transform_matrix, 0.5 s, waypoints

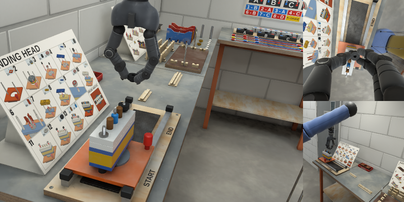R 647 -49 252, -1 -1 -100, -100 -6 1, 15, tips 0 -18 176, 15 19 178, -15 19 177. Base. Camera 494 626 521, 13 -89 -44, -98 -19 10
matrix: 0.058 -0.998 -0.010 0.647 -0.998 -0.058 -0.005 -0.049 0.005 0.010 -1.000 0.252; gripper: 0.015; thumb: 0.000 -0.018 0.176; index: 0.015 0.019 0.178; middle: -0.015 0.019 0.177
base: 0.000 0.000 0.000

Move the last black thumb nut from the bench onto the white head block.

matrix: 0.117 -0.993 -0.001 0.667 -0.993 -0.117 0.006 0.092 -0.006 0.001 -1.000 0.243; gripper: 0.000; thumb: 0.000 -0.001 0.169; index: 0.015 0.005 0.172; middle: -0.015 0.006 0.173
